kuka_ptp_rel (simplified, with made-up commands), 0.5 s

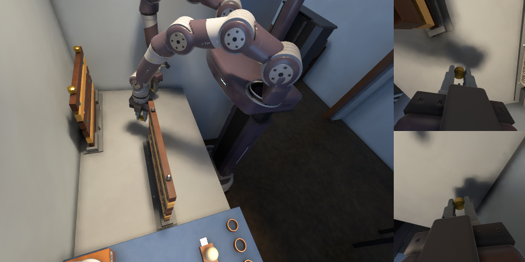R joints 25 70 20 98 1 -8 -58, 340 -318 802, 0 0 -100, 54 -84 0, 24. L joints -35 73 26 54 0 28 96, 439 -80 823, 0 0 -100, 88 -48 0, 24. Torso joints 857. Base. Camera 495 554 1522, -33 -55 -76, -93 31 19

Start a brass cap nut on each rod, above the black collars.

R: PTP_REL {A1 -15.35, A2 -14.28, A3 -1.30, A4 11.17, A5 1.36, A6 8.79, A7 -3.16}
R: GRIP(1.1)
L: PTP_REL {A1 6.71, A2 -14.42, A3 -1.05, A4 8.14, A5 0.12, A6 9.78, A7 6.69}
L: GRIP(1.0)
